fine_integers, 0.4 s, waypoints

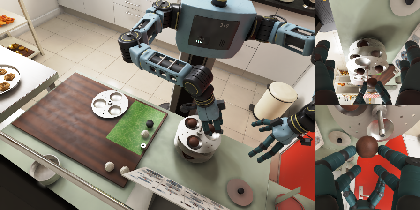R 540 20 202, 4 49 -87, -100 8 0, 31, tips 18 -24 131, 19 23 131, -19 19 130, -19 -19 130. L 566 171 190, -10 -37 -92, 97 -26 0, 112, tips 19 66 131, 19 -66 131, -19 -66 131, -19 66 131. Base. Camera 973 -188 776, -65 -1 -76, -12 99 9
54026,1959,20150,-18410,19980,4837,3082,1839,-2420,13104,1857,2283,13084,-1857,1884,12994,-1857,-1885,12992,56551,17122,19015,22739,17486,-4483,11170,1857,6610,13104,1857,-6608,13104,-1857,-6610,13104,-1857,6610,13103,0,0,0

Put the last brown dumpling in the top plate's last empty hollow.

50909,4850,14601,-21068,17757,5626,1623,1839,-2135,13043,1857,1833,12978,-1857,1949,13006,-1857,-1947,13004,56581,17185,18980,22742,17494,-4477,11170,1857,6610,13104,1857,-6608,13104,-1857,-6608,13104,-1857,6613,13101,-22,-11,-2
